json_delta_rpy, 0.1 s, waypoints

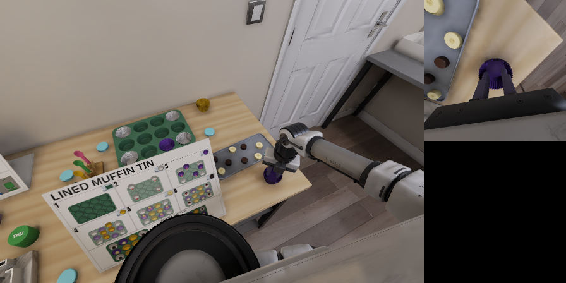R 494 -338 47, -1 0 -100, -58 -81 0, 25. Base. Head -16 52. Camera 242 -21 669, 59 -17 -79, -28 -96 0

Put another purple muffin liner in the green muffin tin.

{"arm": {"position": {"x": -0.1, "y": -0.5, "z": -4.0}, "rotation": {"roll": -0.5, "pitch": -0.1, "yaw": -0.4}, "grip": 0.32}, "base": {"forward": -0.2, "left": 0.1, "turn_left": 0.0}, "head": {"pan": 0.6, "tilt": 0.0}}
